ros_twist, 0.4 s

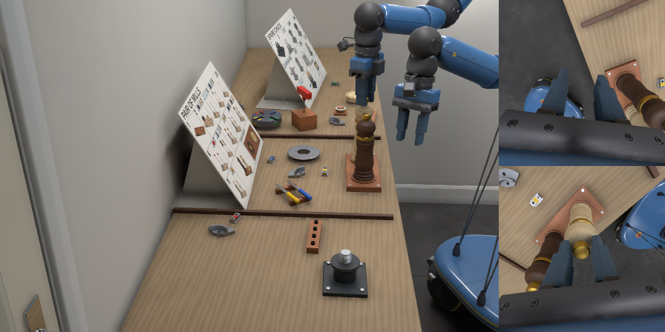R 645 44 1021, 0 0 -100, -83 -56 0, 28. L 636 284 1006, 12 9 -99, 60 -80 0, 36. Base. Camera 1323 1490 1614, -21 -87 -45, -97 25 -4

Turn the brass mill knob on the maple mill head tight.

right_twist: {linear: {x: 0.002, y: 0.000, z: 0.000}, angular: {x: 0.00, y: 0.01, z: 2.24}}
right_gripper: {position: 0.028}
left_twist: {linear: {x: 0.000, y: 0.000, z: 0.000}, angular: {x: 0.00, y: 0.00, z: 0.00}}
left_gripper: {position: 0.036}
cmd_vel: {linear: {x: 0.000, y: 0.000}, angular: {z: 0.000}}
